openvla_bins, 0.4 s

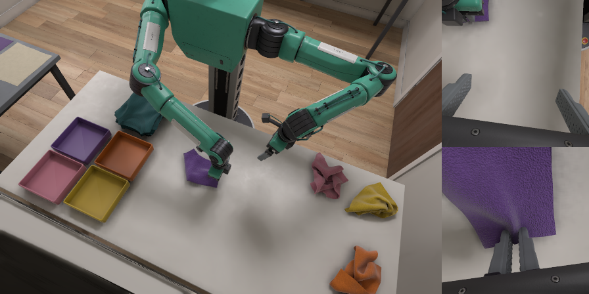R -11 119 1115, -4 50 87, 41 -78 47, 10. L 179 -3 984, -30 33 90, 55 -71 44, 110. Base. Camera 1049, 4 -50 -86

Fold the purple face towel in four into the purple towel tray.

128 130 131 128 128 128 57 128 128 128 128 128 128 255 128 128 128
